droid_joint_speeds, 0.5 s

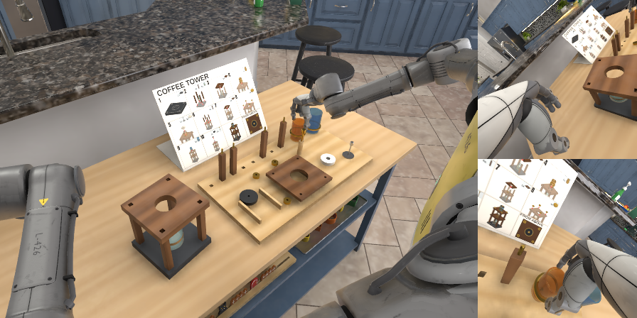R joints 23 72 -57 91 25 -45 87, 594 -578 95, 0 0 -100, 84 -54 0, 41, tips 12 10 134, 17 89 135, 7 47 80, -11 44 71. L joints 47 55 -44 93 71 -58 0, 726 286 262, 0 0 -100, -77 64 0, 60, tips 12 -13 134, 26 -89 135, 7 -89 135, -11 -44 71. Torso joints 861. Base. Camera 186 463 836, 42 -64 -65, -83 -56 2

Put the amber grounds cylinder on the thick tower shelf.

[0.00, -0.01, 0.00, -0.01, 0.00, 0.01, 0.00, 0.68, 0.001, 0.005, 0.000, 0.000, -0.018, 0.000, 0.000, 0.000, 0.000, 0.000, 0.000, 0.000, 0.00, 0.00, 0.00, 0.00, 0.00, 0.00, 0.00, 0.42, 0.000, 0.000, 0.000, 0.000, 0.000, 0.000, 0.000, 0.000, 0.000, 0.000, 0.000, 0.000, 0.000, 0.000, 0.000, 0.000]
